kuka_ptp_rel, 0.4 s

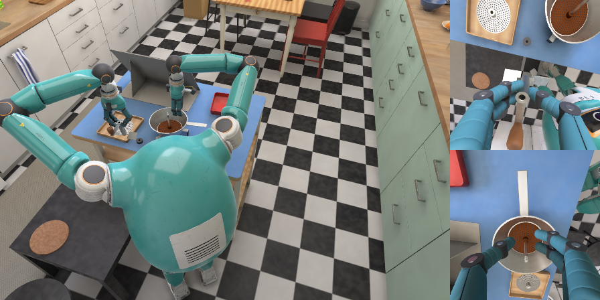R joints 106 73 -67 122 109 -93 -70, 386 -174 163, 0 1 -100, -82 58 0, 31, tips 0 -25 145, 12 24 146, -12 24 146. L joints 123 61 -71 119 -62 93 -38, 349 89 220, 0 0 -100, -58 -82 0, 7, tips 0 12 143, 12 -10 145, -12 -14 146. Torso joints 452. Base. Camera -565 132 1031, 56 -33 -76, -47 -88 3

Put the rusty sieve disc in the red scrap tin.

R: PTP_REL {A1 2.81, A2 -8.83, A3 -2.00, A4 -8.82, A5 -1.21, A6 -0.83, A7 0.32}
L: PTP_REL {A1 -1.49, A2 4.94, A3 0.99, A4 3.69, A5 0.58, A6 0.29, A7 -1.35}
L: GRIP(0.0)
L: SET_thumb({thumb_x 0.0, thumb_y 1.6, thumb_z 1.9})
L: SET_index({index_x 0.0, index_y -1.0, index_z 0.2})
